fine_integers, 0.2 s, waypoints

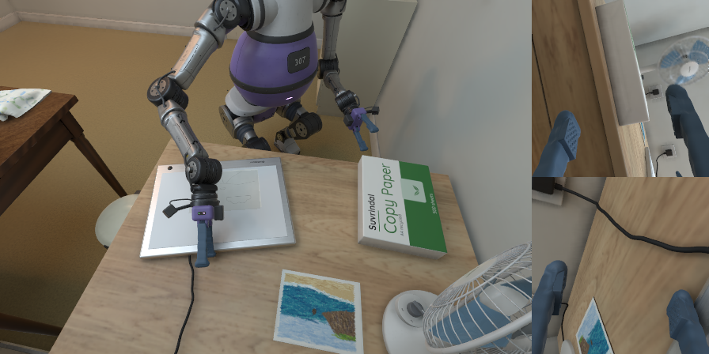R 636 -673 695, 74 -45 -51, -45 24 -86, 98. L 563 15 649, 92 -37 -7, 7 -3 100, 86. Camera 891 -687 1298, -49 36 -80, 58 82 1
63565,-67262,69459,-11909,20587,-11911,9836,56283,1517,64860,14271,9626,8966,8600

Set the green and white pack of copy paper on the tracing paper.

64334,-66617,69781,-11878,20754,-11575,9332,56307,1503,64834,14278,9629,8963,8600
